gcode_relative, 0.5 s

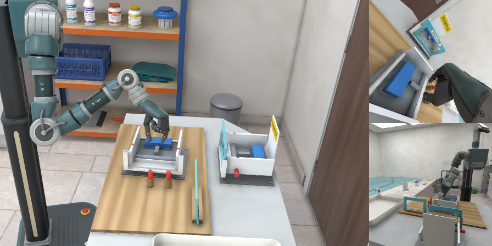R 406 -367 122, -11 -37 -92, 93 -36 4, 17, tips 15 25 125, 15 70 126, 6 43 72, -10 41 61, -21 39 56. Base. Camera 189 -1514 874, 23 83 -51, 97 -24 5

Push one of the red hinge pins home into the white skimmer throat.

G91 G1 X-20.4 Y-57.4 Z-1.8 A33.4 B-11.8 C-13.7 S18.6
M100 (ring) 0.0 0.0 2.7
M100 (little) 0.7 -0.1 2.0
